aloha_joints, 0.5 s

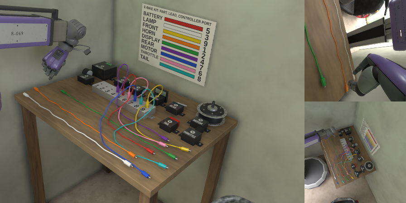R joints -23 79 63 22 -106 165, 448 254 110, -2 52 -85, -87 -43 -24, 5, tips 15 31 122, 15 65 123, 6 36 87, -8 31 79, -18 32 71. Torso joints 697. Base. Camera -42 -892 663, 61 63 -48, 75 -66 9
[-0.397, 1.382, 0.063, 0.383, -1.848, 2.876, 0.05, 0.015, 0.031, 0.122, 0.015, 0.065, 0.123, 0.006, 0.036, 0.087, -0.008, 0.031, 0.079, -0.018, 0.032, 0.071, 0.697, 0.000, 0.000, 0.000]

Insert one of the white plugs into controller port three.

[-0.362, 1.166, 0.046, 0.897, -1.801, 2.851, 0.05, 0.015, 0.031, 0.122, 0.015, 0.065, 0.122, 0.006, 0.036, 0.086, -0.008, 0.031, 0.078, -0.018, 0.032, 0.070, 0.697, 0.000, 0.000, 0.000]
